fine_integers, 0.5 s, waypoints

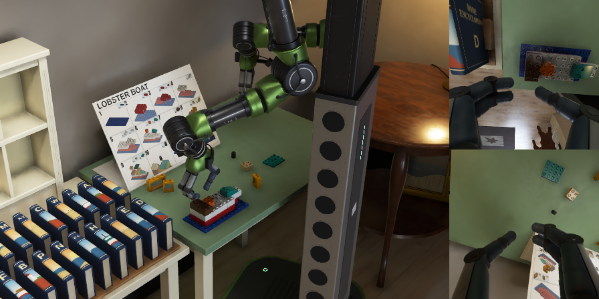R 279 -223 946, 0 0 -100, -17 98 0, 25, tips 0 -22 145, 12 21 147, -12 21 147. L 202 293 860, -1 0 -100, -31 -95 0, 30, tips 0 24 130, 12 -23 130, -12 -23 130. Base. Camera -534 1718 1967, 36 -78 -51, -91 -42 1
27944,-22292,94610,2740,-31281,58,2522,0,-2162,14544,1152,2066,14651,-1151,2075,14676,20182,29319,85964,-31002,4985,121,3012,0,2443,12990,1151,-2278,13046,-1152,-2281,13048,0,0,0

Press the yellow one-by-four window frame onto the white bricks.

27971,-22232,94624,2764,-31274,-41,2597,0,-2228,14536,1152,2139,14697,-1151,2128,14699,20062,28159,85964,-31021,4980,119,3008,0,2460,12981,1151,-2289,13038,-1152,-2291,13039,-28,10,1
